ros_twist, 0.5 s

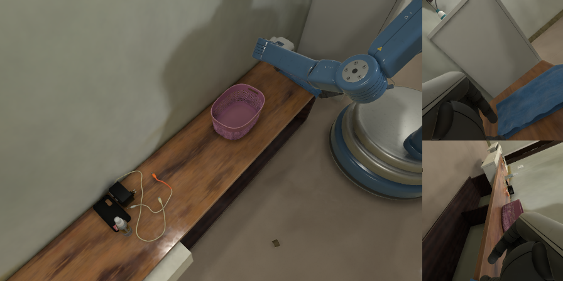R 245 403 52, 51 23 -83, -21 97 14, 11, tips 21 43 176, 22 90 178, 9 62 105, -14 58 93, -30 55 84. L 481 489 68, 18 -23 -96, -36 89 -28, 13, tips 21 -43 177, 22 -91 178, 9 -62 105, -14 -57 94, -30 -56 84. Camera -334 1273 1038, 49 -24 -84, -45 -89 -1

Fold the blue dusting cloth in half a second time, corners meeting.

right_twist: {linear: {x: -0.023, y: -0.015, z: 0.015}, angular: {x: 0.08, y: 0.02, z: -0.05}}
right_gripper: {position: 0.012}
right_thumb: {thumb_x: 0.000, thumb_y: 0.000, thumb_z: 0.000}
right_index: {index_x: 0.000, index_y: 0.000, index_z: 0.000}
right_middle: {middle_x: -0.002, middle_y: 0.000, middle_z: -0.001}
right_ring: {ring_x: 0.000, ring_y: 0.000, ring_z: 0.000}
right_little: {little_x: 0.000, little_y: 0.000, little_z: 0.000}
left_twist: {linear: {x: -0.012, y: 0.000, z: 0.022}, angular: {x: 0.15, y: 0.08, z: 0.00}}
left_gripper: {position: 0.012}
left_thumb: {thumb_x: 0.000, thumb_y: 0.000, thumb_z: 0.000}
left_index: {index_x: 0.001, index_y: 0.002, index_z: 0.000}
left_middle: {middle_x: 0.000, middle_y: 0.000, middle_z: 0.000}
left_ring: {ring_x: 0.000, ring_y: 0.000, ring_z: 0.000}
left_little: {little_x: 0.000, little_y: 0.000, little_z: 0.000}
